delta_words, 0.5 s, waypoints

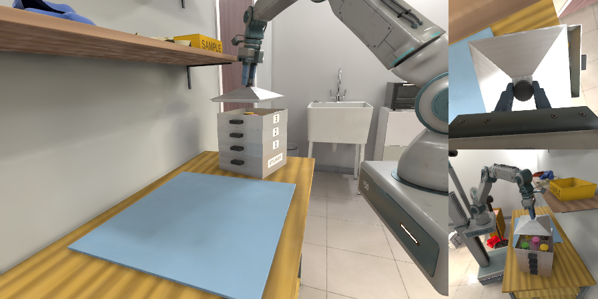R 92 7 1004, -13 99 9, 63 1 78, 33. Camera 382, -1 27 96, 100 4 0

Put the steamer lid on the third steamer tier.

R right 24 down 33 away 62 cw 3 close 32
